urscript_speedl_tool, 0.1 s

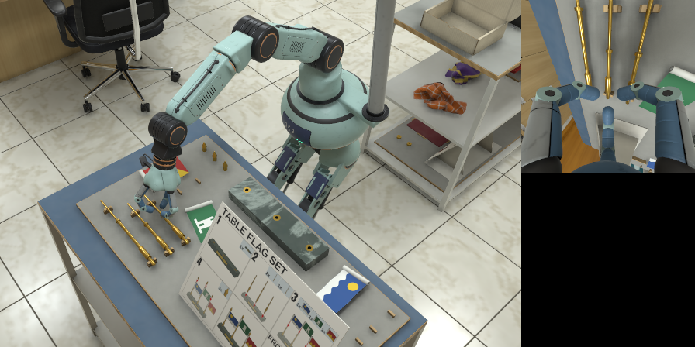R -248 1190 953, -16 94 -30, 96 22 19, 28, tips 0 -22 133, 19 11 132, -19 11 132. Base. Camera 2137, 2 73 68, 100 -2 0

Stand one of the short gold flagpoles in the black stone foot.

speedl(in_tool([0.039, -0.003, 0.100, 0.10, 0.22, -1.37]), a=5)
rq_move(205)
set_thumb([0.000, 0.000, 0.000])
set_index([0.000, 0.000, 0.000])
set_middle([0.000, 0.000, 0.000])
set_base([0.000, 0.000, 0.00])
